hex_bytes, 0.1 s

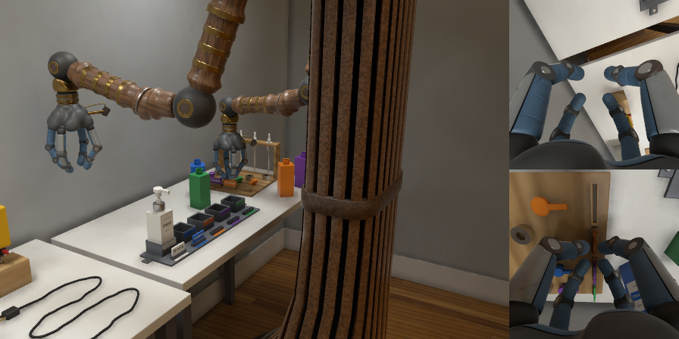R -99 621 1915, 0 100 0, -95 0 -31, 26, tips 0 -23 179, 23 0 179, 0 23 179, -23 0 179. L -527 417 1378, 0 100 0, 99 0 -10, 50, tips 0 35 178, 34 0 179, 0 -35 179, -35 0 179. Base. Camera 698, 0 30 95, 100 0 0

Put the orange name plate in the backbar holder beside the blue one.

7FC803825800800800DDB800800800800800800800800800800800800800800800800800800BD8800800800800800800800800800800800800800800800
